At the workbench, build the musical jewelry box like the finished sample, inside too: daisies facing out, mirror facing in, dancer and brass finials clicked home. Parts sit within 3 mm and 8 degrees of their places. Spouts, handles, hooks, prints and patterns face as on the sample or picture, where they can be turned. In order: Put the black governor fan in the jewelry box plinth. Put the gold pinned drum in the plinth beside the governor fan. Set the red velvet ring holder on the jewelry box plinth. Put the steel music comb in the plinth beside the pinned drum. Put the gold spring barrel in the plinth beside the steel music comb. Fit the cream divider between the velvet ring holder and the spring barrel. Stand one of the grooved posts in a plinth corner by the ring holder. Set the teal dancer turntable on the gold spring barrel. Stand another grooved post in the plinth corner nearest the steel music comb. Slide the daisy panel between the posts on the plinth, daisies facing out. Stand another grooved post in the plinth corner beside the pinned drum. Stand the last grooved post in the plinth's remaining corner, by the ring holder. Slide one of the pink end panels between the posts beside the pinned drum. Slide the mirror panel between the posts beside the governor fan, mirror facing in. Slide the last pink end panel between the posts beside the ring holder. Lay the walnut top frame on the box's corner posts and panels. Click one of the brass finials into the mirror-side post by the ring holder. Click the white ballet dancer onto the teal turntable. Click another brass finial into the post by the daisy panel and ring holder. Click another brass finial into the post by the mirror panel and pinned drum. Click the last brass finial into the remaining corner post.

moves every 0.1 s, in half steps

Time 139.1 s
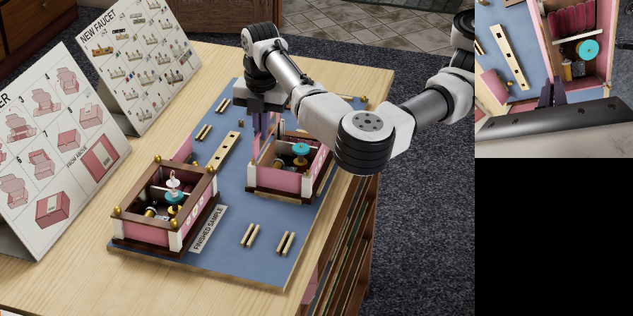C535 R510736609501600500593499464004e551686529

R500512500
R500512500
R500512502
R500512502
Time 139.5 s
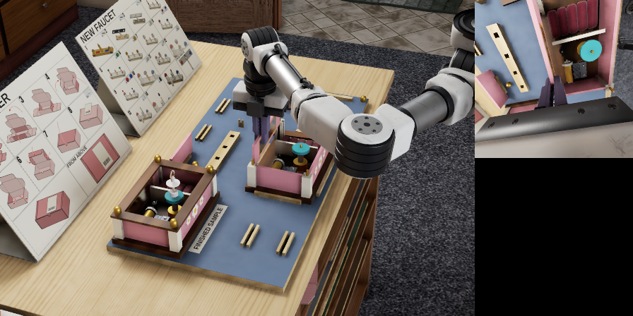C535 R510738609501600500593499465004e551688529

R500512500
R500510500
R500512500
R500512500
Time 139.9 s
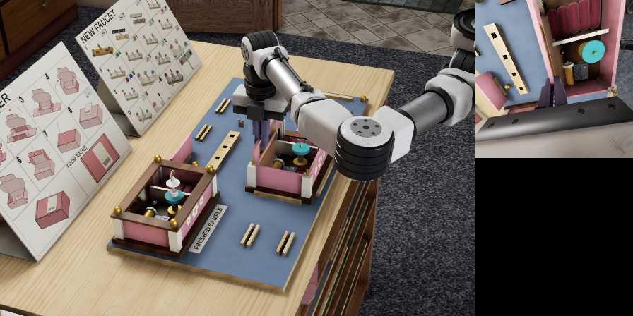C535 R510740609501600500593499464004e551689529

R500512500
R500510500
R502510500
R500512500
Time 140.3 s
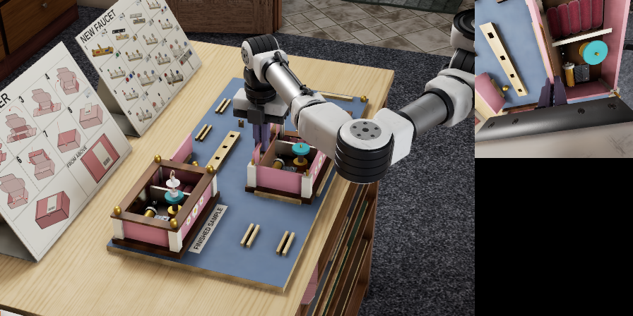C535 R511743609501600500593499464004e551690528

R500512500
R500512500
R500512500
R500512500
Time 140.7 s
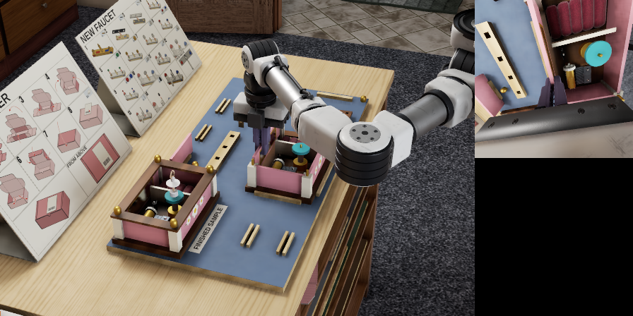C535 R510745609501600500593499464004e551692528

R500510500
R500510500e502500498
R500510500e500496500
R500512500
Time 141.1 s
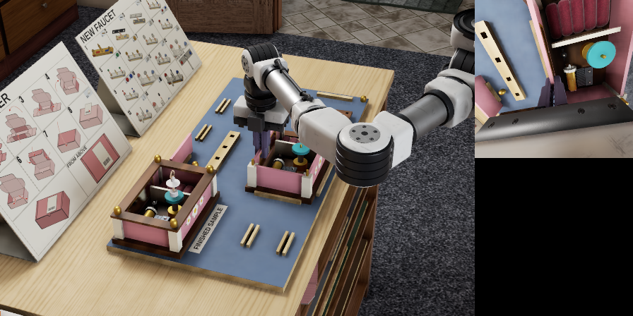C535 R510747609501600500593499464004e551692528

R500512500
R500512500
R500510500
R500506500
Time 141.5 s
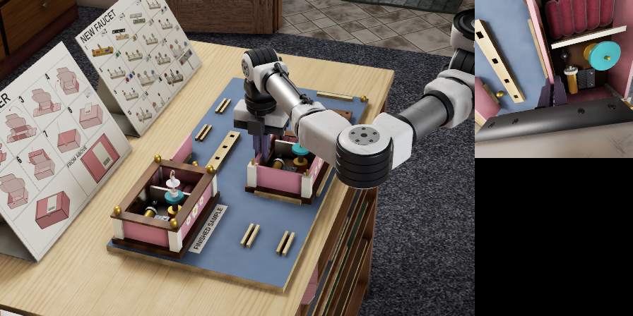C535 R510749609501600500594499465004e551693528

hold
hold
R500502500500500500510
R500502500500500500508
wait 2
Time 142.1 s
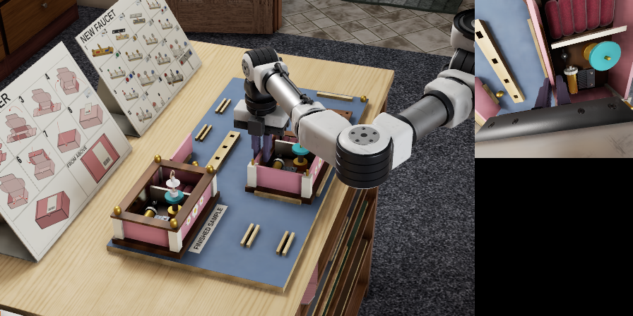C535 R510750609500600499593499464014e551693528

hold
R500500500
R500494500
R500486500
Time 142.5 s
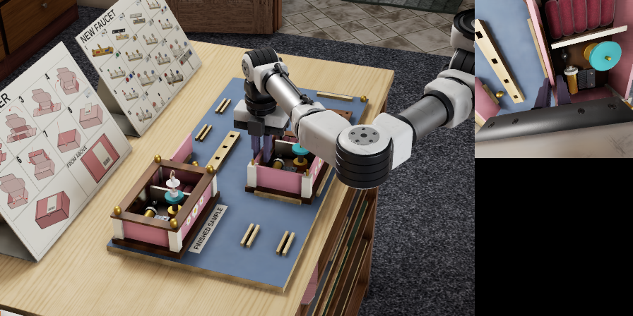C535 R510749609500600499593499464012e551693528

R498470500500500500507
R494454501
R477454506
R453470512
